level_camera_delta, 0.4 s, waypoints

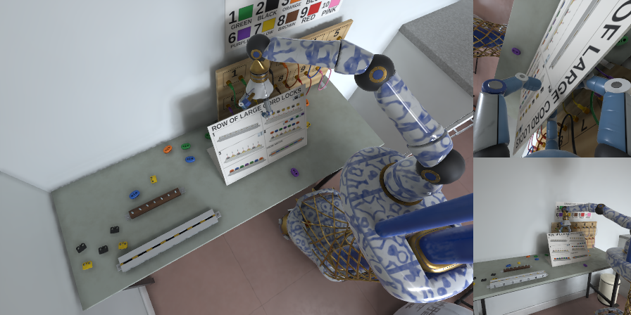R 120 772 535, 13 97 -22, -48 25 84, 44, tips 0 -27 133, 29 16 133, -26 15 133. Base. Camera 1016, 4 91 41, 100 -4 0

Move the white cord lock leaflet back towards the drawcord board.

R500500500500500500492t500500500i495497500m505498500 B500500500
